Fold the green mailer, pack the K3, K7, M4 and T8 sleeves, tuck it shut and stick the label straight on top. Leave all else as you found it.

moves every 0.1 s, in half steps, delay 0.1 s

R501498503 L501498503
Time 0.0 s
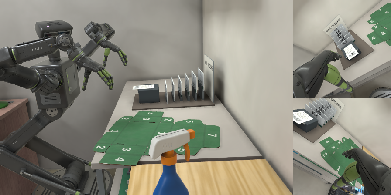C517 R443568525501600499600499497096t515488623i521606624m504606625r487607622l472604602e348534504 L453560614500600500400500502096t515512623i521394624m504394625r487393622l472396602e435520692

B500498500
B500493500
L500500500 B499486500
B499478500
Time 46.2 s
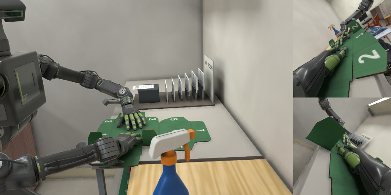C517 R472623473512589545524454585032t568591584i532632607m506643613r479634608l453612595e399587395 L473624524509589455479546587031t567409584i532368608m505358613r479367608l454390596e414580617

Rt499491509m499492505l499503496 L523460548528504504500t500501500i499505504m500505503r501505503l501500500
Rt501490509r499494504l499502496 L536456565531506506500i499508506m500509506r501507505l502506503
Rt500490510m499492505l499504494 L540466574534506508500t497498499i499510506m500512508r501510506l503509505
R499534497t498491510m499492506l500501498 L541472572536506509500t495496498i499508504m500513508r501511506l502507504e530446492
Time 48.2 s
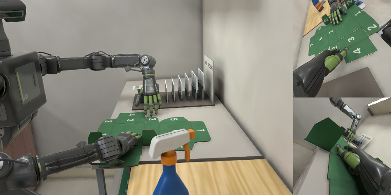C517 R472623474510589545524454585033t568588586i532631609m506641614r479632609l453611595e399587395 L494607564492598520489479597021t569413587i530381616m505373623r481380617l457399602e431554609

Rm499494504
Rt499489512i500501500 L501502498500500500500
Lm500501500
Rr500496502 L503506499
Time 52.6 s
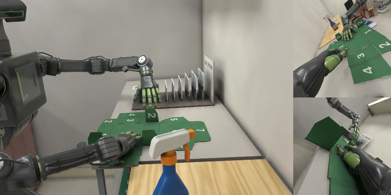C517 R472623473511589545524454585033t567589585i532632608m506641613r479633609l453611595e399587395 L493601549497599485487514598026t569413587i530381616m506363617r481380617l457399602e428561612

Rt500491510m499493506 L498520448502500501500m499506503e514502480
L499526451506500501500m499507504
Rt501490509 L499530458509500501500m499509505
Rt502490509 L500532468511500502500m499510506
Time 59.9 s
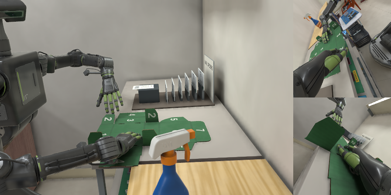C517 R472623473511589545524454585032t566590585i532632608m506641614r479633609l453611595e399587395 L449604562508600505486496599019t569413587i530381616m505376624r481380617l457399602e394552637

L501490478487504499500m502487493
L501492475486504501500
Ri499499500 L500498468484504500500m501486492
Rt499494508 L500504463484502500500
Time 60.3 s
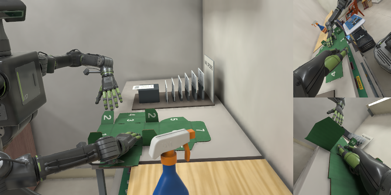C517 R472623473511589545524454585032t566590585i532632608m506641614r479633609l453612595e399587395 L449600558510599493488508599023t569413587i530381616m506369621r481380617l457399602e392552638

Ri500499500 L501504459487502499500
Rt500493508 L501502454488502500500m501502501
Rt500492508 L500508452493502500500m501504502
Rm499490507 L500516452m500505503
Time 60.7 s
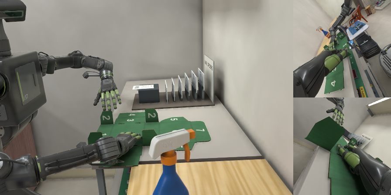C517 R472623473511589545524454585031t566591585i532632608m506641614r479633609l453611595e399587395 L448601549510598483489518598025t569413587i530381616m507364617r481380617l457399602e394554637

Rt501491508i500499500 L499522451504500500500m500505504
Rt502491508 L500526452509500501500m500507505
Rt501492508i500499501 L501528459509500501500m500510506e541510477
Rt502491508 L501532470509498501500m499511506e534508478
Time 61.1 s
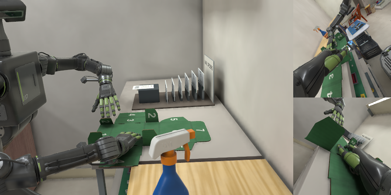C517 R472623473511589545524454585031t566590585i532632607m506641614r479633609l453611595e399587395 L448605540510598485489516598025t569413587i530381616m506364618r481380617l457399602e402557633

Rt502492508 L501532482509498501500m499512506e527504481
Rt501492508 L502528489508500502500m499512506e519508488
L503516495m500506503
Rt500493508 Lm500503502
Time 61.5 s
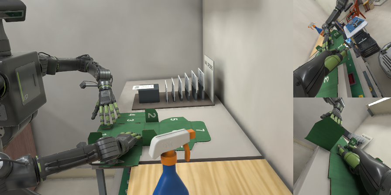C517 R472623473511589545524454585031t566590585i532632608m506641614r479633609l453611595e399587395 L447611535510599490489511599019t569413587i530381616m506376624r481380617l457399602e408559629

hold
Rt499494508 L503506499m500502501
Rt500493508 L502502501
Rt501492508 L502476520508498502500m500501500
Rt502491508 L505444542515498502500m500501500
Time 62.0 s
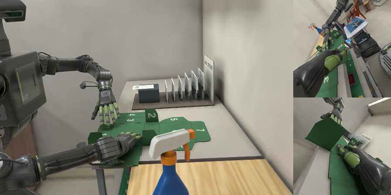C517 R472623473511589545524454585031t565591585i532632608m506641614r479633609l453611595e399587395 L447611535510599490489511599020t569413587i530381616m505375624r481380617l457399602e408559630

L507438564520498502500m500499500
L508456578523498504500m500497499
Rt501492508 L515478582521498503500
L525494584519500504500m500498499
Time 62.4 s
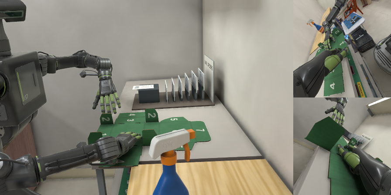C517 R472623473511589545524454585031t566590585i532632608m506641614r479633609l453611595e399587395 L448601548508600503487498599020t569413587i530381616m505374624r481380617l457399602e403553633

L542506580515500506500
L556508571511500509500
L563508567509500508500e516494493
Rr499494503 L565508568509500508500
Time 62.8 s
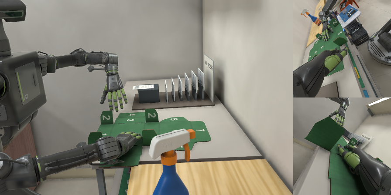C517 R472623473511589545524454585031t566590585i532632608m506641614r479633609l453611595e399587395 L455601566504599513487487598021t569413587i530381616m505373623r481380617l457399602e400551635

L564510569509498508500
L561512563509498508500
L541520537
L519526511503500502500
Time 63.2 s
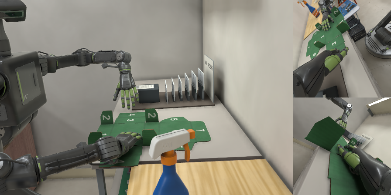C517 R472623473511589545524454585031t566590585i532632608m506641614r479632608l453612595e399587395 L467603581498598519487481597021t569413587i530381616m505373623r481380617l457399602e405551632

L505520499
Rr500495504
hold
hold
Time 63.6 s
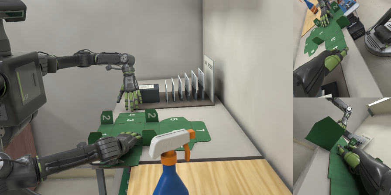C517 R472623474511589545524454585031t566590585i532632608m506641614r479632608l453612595e399587395 L470607582497598521488479597021t569413587i530381616m505373623r481380617l457399602e407552631

hold
Rt501493507m498489506
Ri499499501r499495504 L503502499
L503508499
L503512499
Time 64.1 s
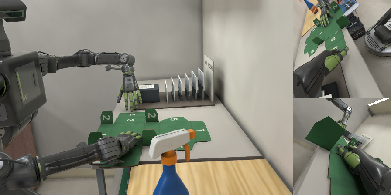C517 R472623473511589545524454585031t566590585i532632608m506641613r479633608l453611595e399587395 L470607582497598521487479597021t569413587i530381616m505373623r481380617l457399602e407552631

Ri500499501m499490507 L501512498
L501500498
Rm499490508
Rr500495505
